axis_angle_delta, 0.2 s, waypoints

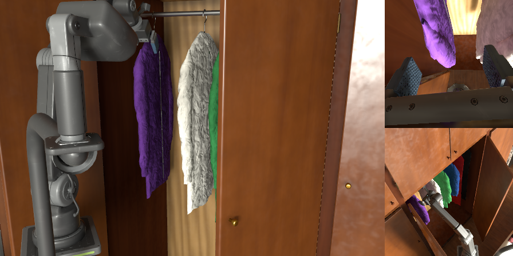R 330 319 1402, 42 58 -70, 81 -59 0, 94. Camera -9 -923 1417, 38 89 -24, 92 -39 0

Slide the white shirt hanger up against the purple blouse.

position: 1.9 -4.4 -0.1; rotation: -0.31 0.33 -0.89 3.1
